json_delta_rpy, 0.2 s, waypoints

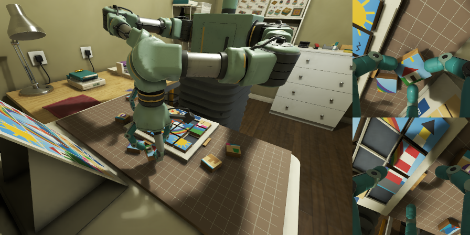R 454 -92 68, 0 -2 -100, 15 -99 2, 80, tips 0 -48 147, 42 24 147, -42 24 147. L 615 108 67, -1 -1 -100, 45 89 -2, 44, tips 0 29 133, 28 -14 133, -27 -13 133. Base. Camera 845 359 377, -68 -52 -52, -63 78 4

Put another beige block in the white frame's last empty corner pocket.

{"right": {"position": {"x": 41.2, "y": -36.8, "z": -3.4}, "rotation": {"roll": 0.2, "pitch": -0.1, "yaw": 3.0}, "thumb": {"thumb_x": 0.0, "thumb_y": 0.0, "thumb_z": 0.1}, "index": {"index_x": 0.2, "index_y": -0.7, "index_z": 0.0}, "middle": {"middle_x": 0.3, "middle_y": -0.2, "middle_z": -0.2}}, "left": {"position": {"x": -29.8, "y": 6.1, "z": 4.1}, "rotation": {"roll": 0.0, "pitch": 0.0, "yaw": -29.1}, "grip": 0.21, "thumb": {"thumb_x": 0.0, "thumb_y": -5.2, "thumb_z": -2.2}, "index": {"index_x": -13.1, "index_y": 4.7, "index_z": -6.0}, "middle": {"middle_x": 14.0, "middle_y": 4.9, "middle_z": -7.1}}, "base": {"forward": 0.1, "left": -0.1, "turn_left": 0.0}}
